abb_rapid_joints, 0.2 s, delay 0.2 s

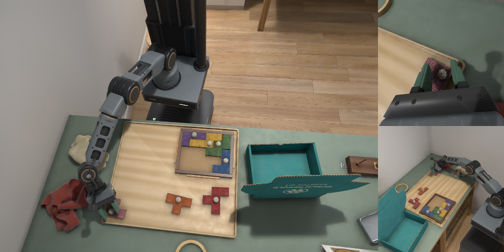R joints 10 61 50 -130 -47 -78, 775 -20 44, 57 46 -68, 64 -77 1, 40. Torso joints 373. Base. Camera 806 371 1066, -41 -15 -90, -23 97 -6
MoveAbsJ [10.0,60.9,49.9,-130.3,-46.5,-77.9], vmax, fine, tool0;
g_MoveTo 40.4;
Set_torso [373.3];
Set_base [0.0,0.0,0.0];

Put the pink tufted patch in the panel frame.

g_MoveTo 0.4;
